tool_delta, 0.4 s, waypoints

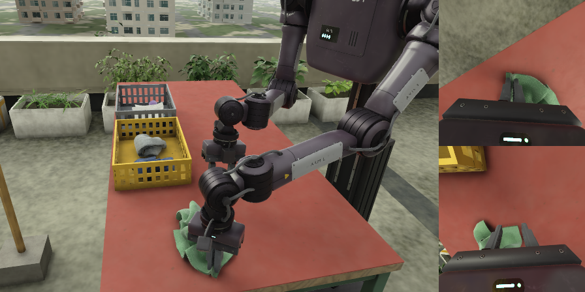R 28 519 766, -6 99 -15, 95 10 30, 41. L 19 576 525, 0 100 1, -94 0 35, 4. Base. Camera 1391, 2 47 88, 100 -5 0

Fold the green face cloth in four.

R500500500 L497494490501499496496 B500500500
